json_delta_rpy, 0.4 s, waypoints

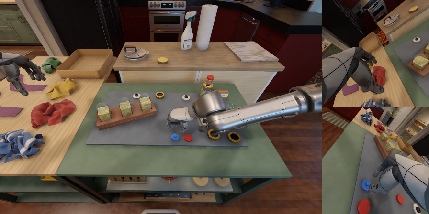R 495 -68 77, 1 0 -100, 38 93 1, 14, tips 15 28 134, 16 71 135, 7 46 80, -11 43 71. L 545 481 306, 0 1 -100, -100 -10 0, 78, tips 11 -4 134, 25 -97 136, 7 -98 135, -11 -98 131. Base. Head 0 46. Camera 135 1 607, 70 0 -72, 0 -100 0

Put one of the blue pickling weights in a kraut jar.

{"right": {"position": {"x": -1.2, "y": -2.9, "z": -1.6}, "rotation": {"roll": -0.1, "pitch": 0.3, "yaw": 0.2}, "grip": 0.16, "thumb": {"thumb_x": -0.7, "thumb_y": -1.5, "thumb_z": 0.0}, "index": {"index_x": -0.7, "index_y": 3.1, "index_z": 0.5}, "middle": {"middle_x": -0.1, "middle_y": 0.1, "middle_z": 0.8}, "ring": {"ring_x": 0.0, "ring_y": 0.1, "ring_z": 0.6}}, "left": {"position": {"x": 0.2, "y": 0.0, "z": 0.0}, "rotation": {"roll": 0.1, "pitch": 0.0, "yaw": 0.0}, "thumb": {"thumb_x": 0.5, "thumb_y": -0.6, "thumb_z": 0.0}, "index": {"index_x": 0.0, "index_y": -0.1, "index_z": 0.0}, "middle": {"middle_x": 0.0, "middle_y": -0.1, "middle_z": 0.0}, "ring": {"ring_x": 0.0, "ring_y": -0.1, "ring_z": 0.0}}, "base": {"forward": 0.1, "left": 0.6, "turn_left": 0.0}, "head": {"pan": 0.6, "tilt": -0.1}}
